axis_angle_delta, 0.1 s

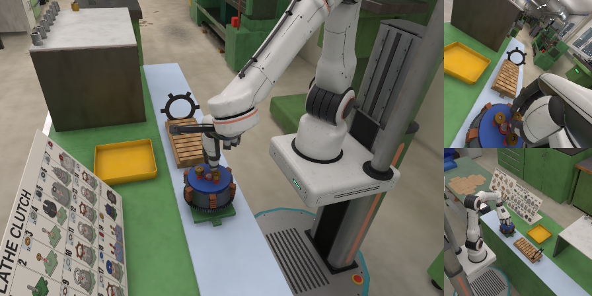R 449 71 970, -1 -8 -100, -20 -98 8, 12, tips 21 51 175, 34 82 177, 9 87 178, -14 60 80, -31 59 73. Base. Camera 643 705 1498, -26 -77 -59, -95 30 4

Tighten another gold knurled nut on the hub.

position: 0.2 0.0 0.1; rotation: 0.03 -0.02 -1.00 13.0; gripper: 0.0; thumb: 0.4 2.8 -1.1; index: -0.3 -1.3 -0.5; middle: -0.1 -1.8 -0.8; ring: 0.0 0.0 0.0; little: 0.1 0.0 0.0
base: 0.0 0.0 0.0
